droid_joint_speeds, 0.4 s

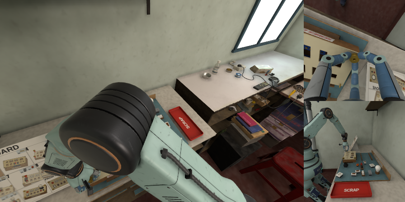R joints -52 35 103 -11 37 -25, 285 400 79, 0 0 -100, 7 100 0, 18, tips 0 -17 146, 14 9 146, -14 10 146. Torso joints 260. Base. Camera 50 181 732, 67 -26 -70, -36 -93 0

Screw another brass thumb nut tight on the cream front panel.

[-0.01, 0.00, 0.00, -0.01, 0.01, 2.12, 0.97, 0.000, 0.000, 0.000, 0.000, 0.000, 0.000, 0.001, -0.003, -0.001, 0.000, 0.000, 0.000, 0.000]
